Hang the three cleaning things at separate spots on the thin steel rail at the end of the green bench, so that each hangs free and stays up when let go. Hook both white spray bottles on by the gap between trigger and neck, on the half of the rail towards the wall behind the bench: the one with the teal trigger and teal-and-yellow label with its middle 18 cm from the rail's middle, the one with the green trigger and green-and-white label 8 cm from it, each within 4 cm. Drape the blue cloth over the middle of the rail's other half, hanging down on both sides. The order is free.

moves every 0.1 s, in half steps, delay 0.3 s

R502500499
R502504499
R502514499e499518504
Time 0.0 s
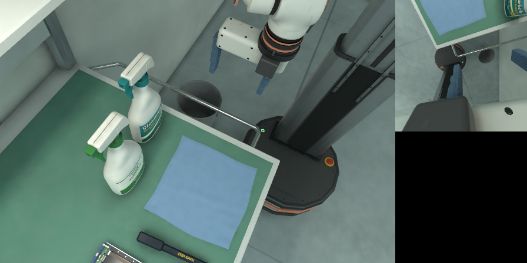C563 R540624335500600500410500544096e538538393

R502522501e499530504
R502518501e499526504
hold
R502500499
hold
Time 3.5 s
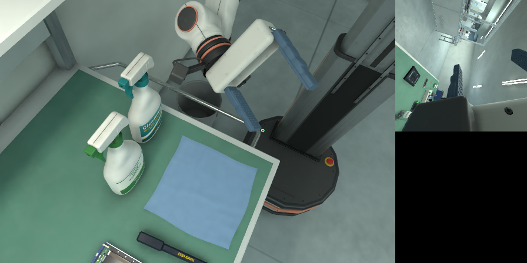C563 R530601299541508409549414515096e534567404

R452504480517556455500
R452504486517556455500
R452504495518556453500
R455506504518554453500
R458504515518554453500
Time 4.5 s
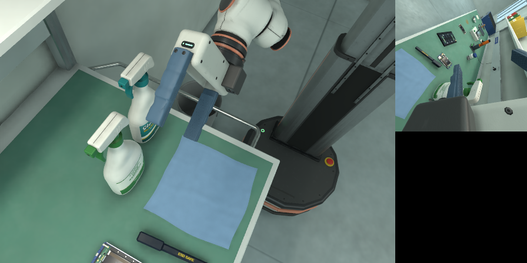C563 R503605297463545419448417477096e542599405

R481502574522554452500
R488502580522552452500
R491502585521552450500
R496500588521550450500
R501500585520548452500
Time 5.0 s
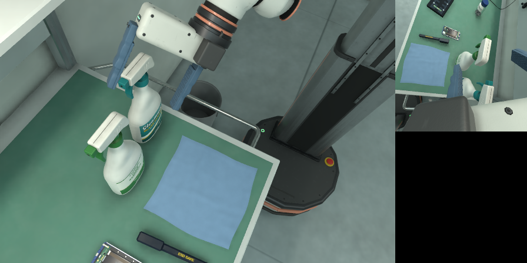C563 R496607314460577451411455502096e538596398

R505500578519542455500
R506500560514532466500
R506500539510520480500
R504498522505510491500
hold
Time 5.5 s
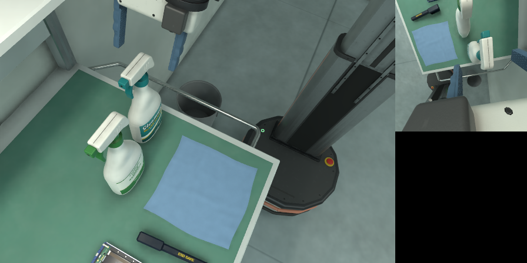C563 R495608335485596477408495539096e535584401

R504498501502500501500
hold
hold
R496514499500498500492
R490532497
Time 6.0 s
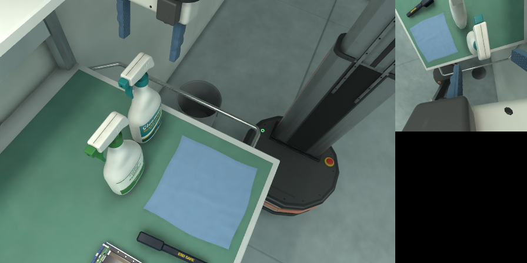C563 R495608339490598481411500545096e534579403

R478544498500498500500
R466550501502498501493
R463540506
R464526509499500502484
R472512504
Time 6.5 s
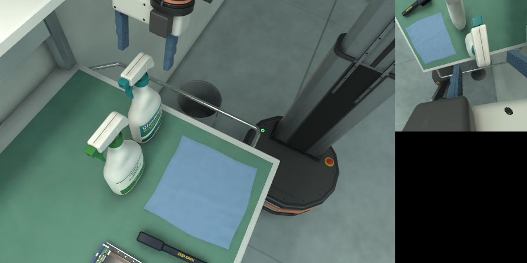C563 R491615339491598481410501544085e535585401

R482504497
R491500495
hold
hold
R504498501500500500460
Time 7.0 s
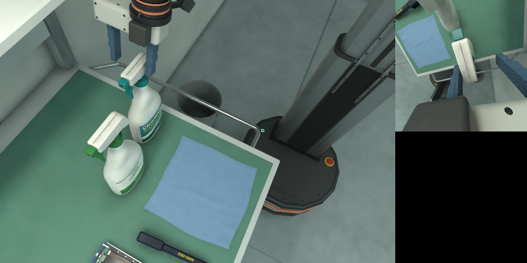C563 R483621339491598481410501543068e536593392

R504498501500500500460
R502498501499500502460
hold
R504498499500500500460
R504498499500500500472
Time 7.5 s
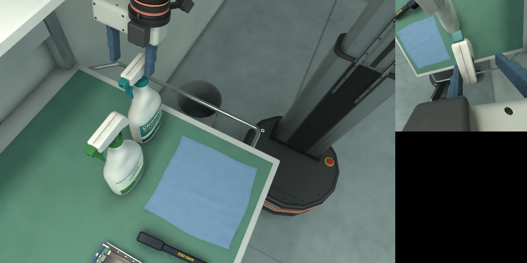C563 R483621339491598481410500543060e536594391

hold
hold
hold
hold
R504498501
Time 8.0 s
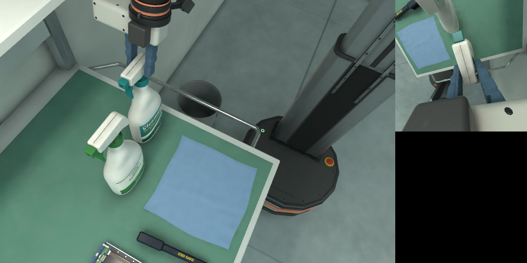C563 R483621339491598481410500543028e536594391

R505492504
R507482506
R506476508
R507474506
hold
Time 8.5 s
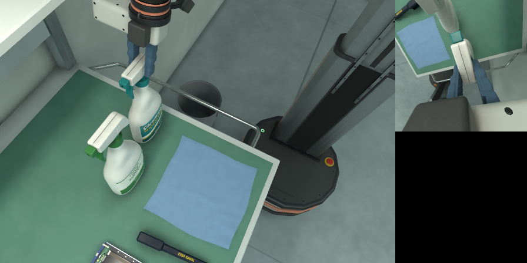C563 R483621340491598481410500543024e536593392

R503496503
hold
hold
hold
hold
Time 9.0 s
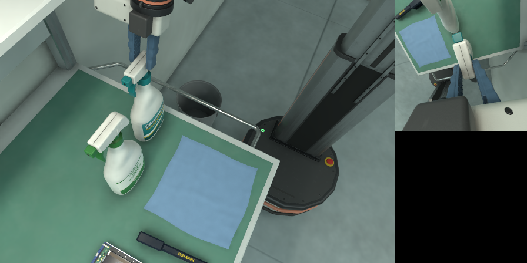C563 R484617341491598481410500543024e535591393

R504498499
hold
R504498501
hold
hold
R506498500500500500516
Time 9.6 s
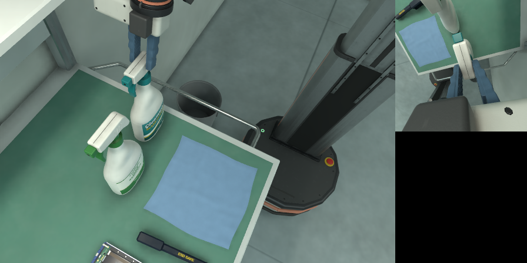C563 R484617341491598481410500543024e535591394

hold
R509498498
R507500498
R504508499
R500516500
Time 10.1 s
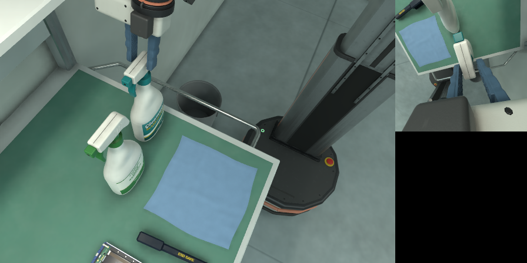C563 R484617340491598481410500543040e535591394

R498516501
R498512501
R499506502502500501500
hold
hold
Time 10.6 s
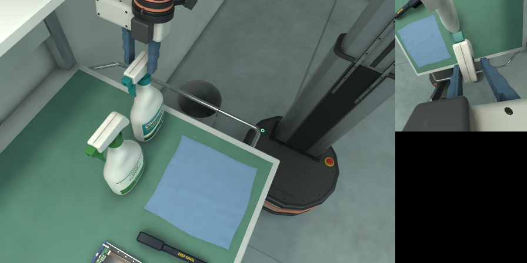C563 R484620340491598481410500543040e536591395

R502498499500500500460
hold
hold
hold
hold
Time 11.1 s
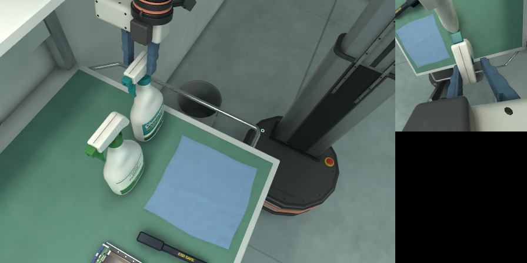C563 R484621340491598482410500543040e536592394

hold
R504498501
R505490504
R507482506
R506476508
R507474506
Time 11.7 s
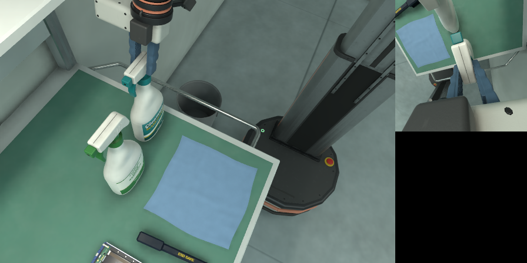C563 R484621340491598482410500543024e536592394

R507476504
hold
hold
hold
hold
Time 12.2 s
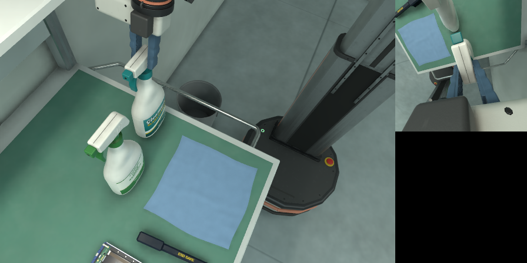C563 R484617342492598482410500543024e535590396

hold
R505490504
hold
R505492504
hold
